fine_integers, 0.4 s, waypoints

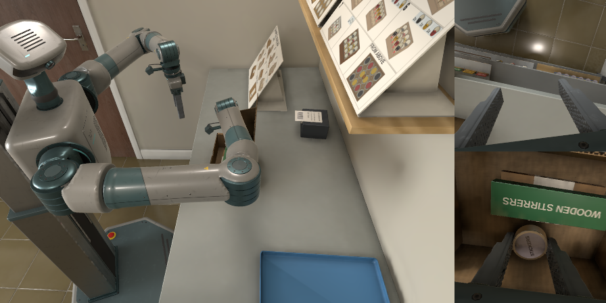R 605 -44 32, 18 -9 -98, 43 91 0, 49. L 420 259 137, 0 0 -100, -1 100 0, 85. Base. Camera 352 -789 845, 18 70 -69, 95 -29 -5
60476,-4424,3235,6405,28693,-683,4938,41977,25944,13662,117,-31392,19,8485,0,0,0

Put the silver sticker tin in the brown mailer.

60522,-4473,2151,6396,28655,-711,6438,41934,25954,13682,119,-31397,14,8485,-3,-5,-1
